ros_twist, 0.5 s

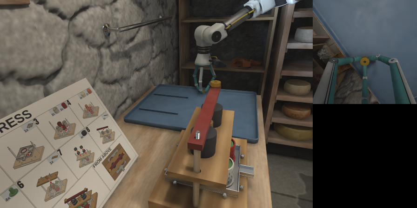R 540 -425 19, 0 0 -100, 91 42 0, 23, tips 0 -18 198, 15 8 199, -15 9 199. Base. Camera 428 622 453, 31 -85 -43, -95 -31 -6

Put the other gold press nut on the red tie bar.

twist: {linear: {x: 0.001, y: 0.043, z: 0.055}, angular: {x: -0.01, y: -0.02, z: 0.10}}
gripper: {position: 0.008}
thumb: {thumb_x: 0.000, thumb_y: 0.000, thumb_z: 0.000}
index: {index_x: 0.000, index_y: 0.000, index_z: 0.000}
middle: {middle_x: 0.000, middle_y: 0.000, middle_z: 0.000}
cmd_vel: {linear: {x: 0.000, y: 0.000}, angular: {z: 0.000}}
